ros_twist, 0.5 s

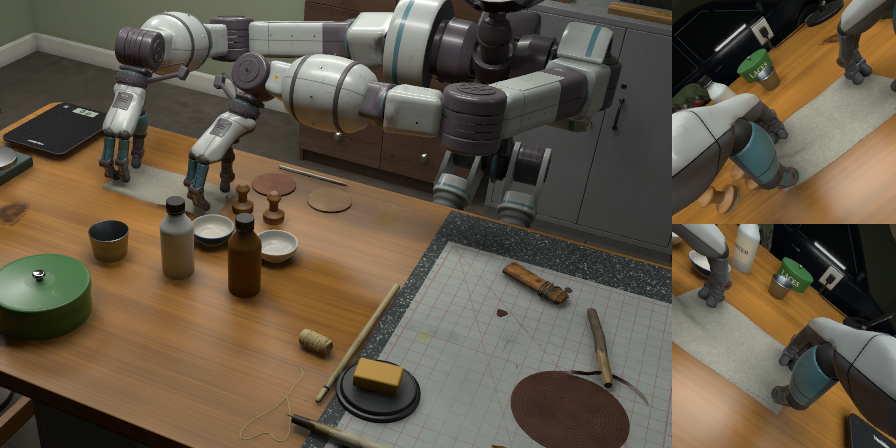R 645 -627 935, 1 0 -100, 99 12 1, 40, tips 21 28 153, 30 88 155, 6 89 154. L 648 -422 936, 1 0 -100, -99 17 -1, 57, tips 22 -18 153, 30 -95 155, 6 -97 155. Camera 1947 360 1840, -78 -31 -54, -40 91 6

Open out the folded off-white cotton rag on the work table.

right_twist: {linear: {x: 0.000, y: 0.000, z: 0.000}, angular: {x: 0.00, y: 0.00, z: 0.00}}
right_gripper: {position: 0.041}
right_thumb: {thumb_x: -0.001, thumb_y: -0.002, thumb_z: 0.002}
right_index: {index_x: 0.000, index_y: 0.000, index_z: 0.000}
right_middle: {middle_x: 0.000, middle_y: 0.000, middle_z: 0.000}
left_twist: {linear: {x: 0.000, y: 0.000, z: 0.009}, angular: {x: 0.00, y: 0.00, z: 0.00}}
left_gripper: {position: 0.066}
left_thumb: {thumb_x: -0.002, thumb_y: 0.016, thumb_z: 0.000}
left_index: {index_x: 0.000, index_y: -0.013, index_z: 0.000}
left_middle: {middle_x: 0.000, middle_y: -0.013, middle_z: 0.000}
